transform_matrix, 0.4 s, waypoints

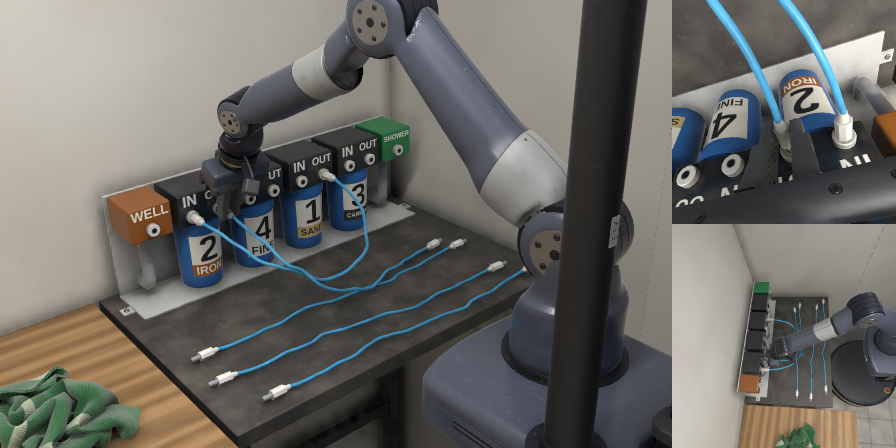R 694 132 972, 41 0 -91, 0 100 0, 14. Base. Camera -456 759 1557, 72 -54 -43, -62 -79 -4
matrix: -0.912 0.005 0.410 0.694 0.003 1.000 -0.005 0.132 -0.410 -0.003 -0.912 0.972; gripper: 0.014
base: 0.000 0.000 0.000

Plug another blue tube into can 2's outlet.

matrix: -0.904 0.004 0.426 0.699 0.003 1.000 -0.004 0.133 -0.426 -0.003 -0.904 0.974; gripper: 0.000
